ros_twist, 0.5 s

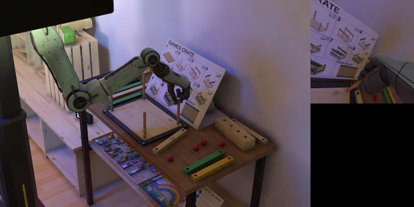R 623 -154 144, 2 -1 -100, 86 -51 2, 0, tips 14 45 149, 27 67 151, 8 54 84, -13 50 75. Base. Camera -605 -1615 1289, 51 68 -52, 80 -60 0

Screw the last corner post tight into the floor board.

twist: {linear: {x: 0.000, y: 0.000, z: 0.000}, angular: {x: 0.00, y: 0.00, z: 0.00}}
gripper: {position: 0.000}
thumb: {thumb_x: 0.001, thumb_y: -0.020, thumb_z: 0.004}
index: {index_x: -0.010, index_y: 0.021, index_z: 0.006}
middle: {middle_x: 0.000, middle_y: 0.000, middle_z: 0.000}
ring: {ring_x: 0.000, ring_y: 0.000, ring_z: 0.000}
cmd_vel: {linear: {x: 0.000, y: 0.000}, angular: {z: 0.000}}
